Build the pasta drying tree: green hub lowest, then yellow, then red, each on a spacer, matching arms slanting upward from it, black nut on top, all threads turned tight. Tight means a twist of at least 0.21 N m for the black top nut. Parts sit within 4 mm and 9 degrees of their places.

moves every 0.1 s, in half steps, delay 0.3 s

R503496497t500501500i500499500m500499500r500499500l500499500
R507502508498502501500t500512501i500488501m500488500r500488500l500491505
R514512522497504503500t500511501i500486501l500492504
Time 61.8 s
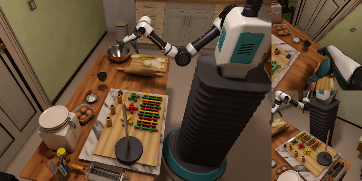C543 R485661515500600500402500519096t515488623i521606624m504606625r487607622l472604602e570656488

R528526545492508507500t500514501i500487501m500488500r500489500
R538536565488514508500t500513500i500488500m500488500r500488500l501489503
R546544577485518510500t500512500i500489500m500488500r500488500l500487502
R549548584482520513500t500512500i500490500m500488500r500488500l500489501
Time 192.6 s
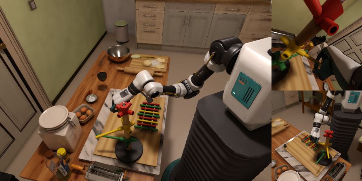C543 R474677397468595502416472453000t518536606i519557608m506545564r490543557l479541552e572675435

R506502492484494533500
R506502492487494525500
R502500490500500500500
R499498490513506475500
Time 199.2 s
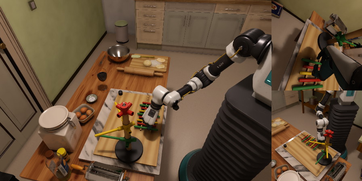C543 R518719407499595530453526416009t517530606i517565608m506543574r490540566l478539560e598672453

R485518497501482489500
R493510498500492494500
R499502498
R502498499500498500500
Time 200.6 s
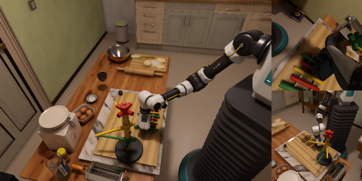C543 R513729408507594534481534408006t518532605i518562607m506543573r490540565l479539559e585670443

R500506497500500500500
R502500499t500499501
Rm500500501
hold
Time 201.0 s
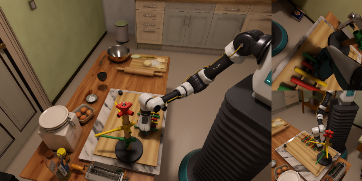C543 R513733408507594534481534408006t518532606i518563607m506543574r490540566l479539560e586671442

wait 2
Rt500505500i500495500
hold
Ri500495500
Rt500501500
Rt500499499i500498499m500500499r500500499l500500499
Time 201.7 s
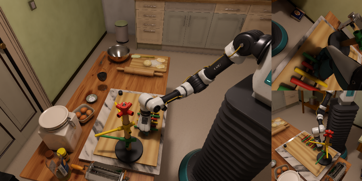C543 R513733408507594534481534408003t518533606i518561608m506543574r490540566l479539560e586671442

Rt501502497i501496497m500500497r500500497l500500498
R502496499t500505496i501494496l501500497
R502488499t501505497i501495497m500500497r500500497
R502482499t500506498i501494498m500500497r500500497l501501497
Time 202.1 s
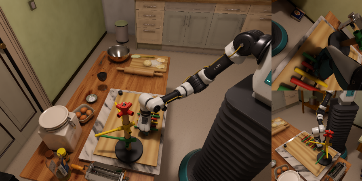C543 R513733408507594534481534408002t518534606i518558608m506543574r490540566l479539559e586671442

R502478499m500500497r500500497
R502480499m500500497r500500497l500500498
Rt501506498i501494497m500500497r500500497l500500498
Rm500500497l500501498
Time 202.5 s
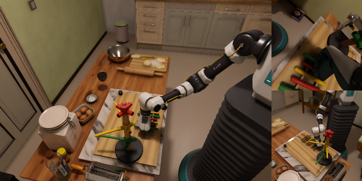C543 R513731408507594534481534408000t518535605i519557607m506543570r490540562l479539556e586670442

hold
R502496499i501493497m500500497r500501498l500501498
hold
hold
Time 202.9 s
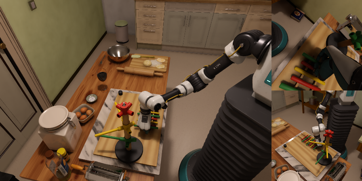C543 R513730408507594534481534408000t518535606i519557607m507543566r490540559l479540553e586670443

R502480499m500501499r499501499l500501499
R503462495494500500500
R509450477482500497500t501505498i501494497m500502499r500502499
R516450454468500496500
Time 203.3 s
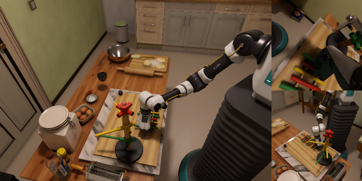C543 R513729408507594534481534408000t518535606i518557608m507543564r490541557l478541552e586670443

R520450432456500495500i501495497
R520450416449500496500
R520450411448500495500
R523450411449500496500
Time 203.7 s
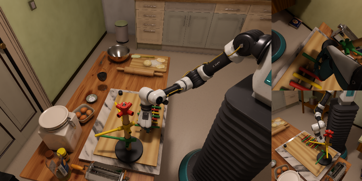C543 R515720401508598519482520404001t518535606i518557608m507545562r490543556l478542551e585668449

R523454417455500497500
R519462425462500499500
R507474444472500498500
R495486464480500499500
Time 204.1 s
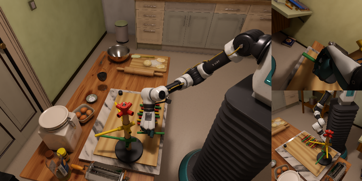C543 R519710382510598483482485403001t518535606i518557608m507545562r490543556l478542551e585667453

R494494481
R498498491
R500498497498500501500
hold
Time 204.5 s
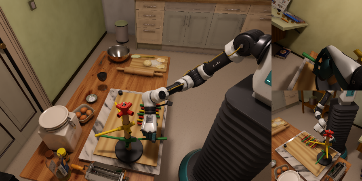C543 R520706371512593466482468407001t518535606i518557608m507545562r490543556l478542551e586668451

hold
hold
hold
R496496498
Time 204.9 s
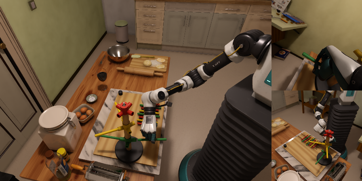C543 R520706371511593465482467407001t518535606i518557608m507545562r490543556l478542551e585668450

R492498499500498500500
R489498499
R489500499
R489498499
R492498499
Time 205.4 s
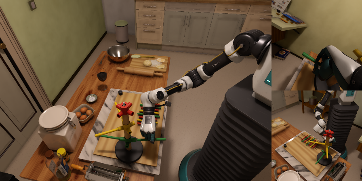C543 R519706371512593465483467407001t518535606i518557608m507545562r490543556l478542551e584668449

R494498500
R497498500
hold
hold
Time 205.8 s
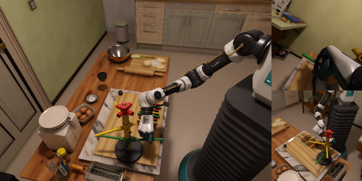C543 R516706371512593465483467407001t519535606i519557608m507545562r490543556l478542551e583667448

Rt500509496i502491494m500499501r499500501l501500501
R497498500497500503500t501515493i503486491
R490500501483498502500t501516492i503485490
R483502502463498500500i503484490r500500499
R480500504446504502500i503484489l500500499
R478502506440510504500
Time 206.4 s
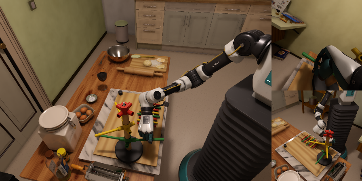C543 R516707371511592463484465408000t519536606i519557608m507545563r490543557l479542552e583667448

R477504507439512506500m500501499
R477502504440512504500
R479502503447512503500
R480502501454510502500
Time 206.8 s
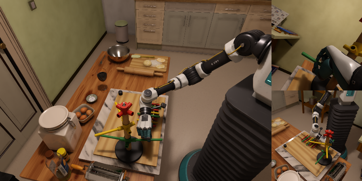C543 R514707370508573432482434427000t520537606i519557608m507545563r490542556l478542551e580664451

R487500501466508503500
R502496499480506501500
R508494501493502501500
hold
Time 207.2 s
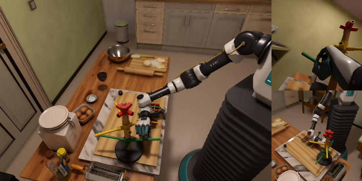C543 R510706370501544410480412456000t520537606i519557608m507545562r490542556l478542551e575664443

R504496499500498500500
hold
hold
hold
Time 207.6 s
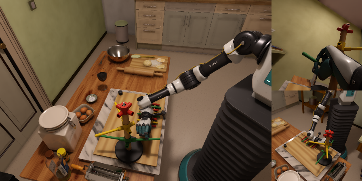C543 R511706371499539408480410461000t519537606i519557608m507545562r490542556l478542551e574664442

hold
R504494499
hold
hold
R504496502t500513493i503486490
